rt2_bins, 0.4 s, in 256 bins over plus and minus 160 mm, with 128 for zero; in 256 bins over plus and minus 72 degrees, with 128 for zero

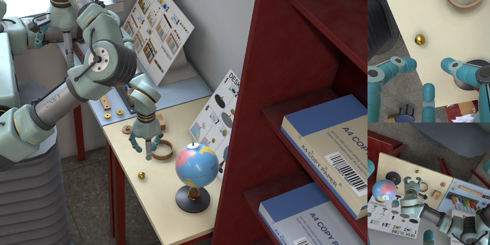R 252 6 611, 0 0 -100, 0 100 0, 142, tips 0 -82 147, 71 41 147, -71 41 147. L 483 24 139, 2 -6 -100, 91 42 0, 37, tips 0 27 147, 23 -13 147, -22 -13 146. Base. Camera 164 -1197 1533, 24 67 -70, 96 -28 7

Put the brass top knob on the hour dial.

0 128 128 128 128 128 128 0 128 128 128 128 128 128 128 128 128 123 131 86 132 130 138 189 128 128 128 128 128 128 128 128 128 128 128 128
